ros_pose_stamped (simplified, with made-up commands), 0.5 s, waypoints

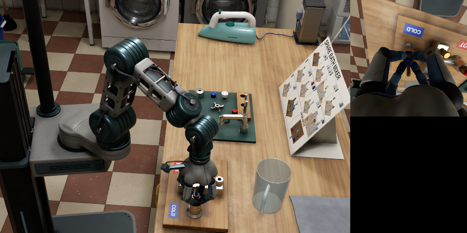R 414 -340 98, 0 0 -100, 67 74 0, 20, tips 0 -20 156, 19 0 157, 0 19 156, -20 0 157. Base. Camera 187 -1316 1221, 12 77 -63, 99 -13 3
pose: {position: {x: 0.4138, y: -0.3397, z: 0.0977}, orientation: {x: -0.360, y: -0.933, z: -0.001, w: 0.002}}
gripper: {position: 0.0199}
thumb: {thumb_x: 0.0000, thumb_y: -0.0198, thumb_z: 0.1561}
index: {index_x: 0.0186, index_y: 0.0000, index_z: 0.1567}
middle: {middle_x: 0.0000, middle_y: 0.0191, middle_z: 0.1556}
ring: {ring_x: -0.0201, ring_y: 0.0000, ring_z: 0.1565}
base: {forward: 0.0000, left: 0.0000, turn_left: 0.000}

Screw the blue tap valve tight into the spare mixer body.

pose: {position: {x: 0.4139, y: -0.3398, z: 0.0949}, orientation: {x: -0.382, y: -0.924, z: -0.001, w: 0.002}}
gripper: {position: 0.0052}
thumb: {thumb_x: 0.0000, thumb_y: -0.0087, thumb_z: 0.1510}
index: {index_x: -0.0024, index_y: -0.0040, index_z: 0.1447}
middle: {middle_x: 0.0000, middle_y: 0.0014, middle_z: 0.1466}
ring: {ring_x: 0.0010, ring_y: -0.0040, ring_z: 0.1455}
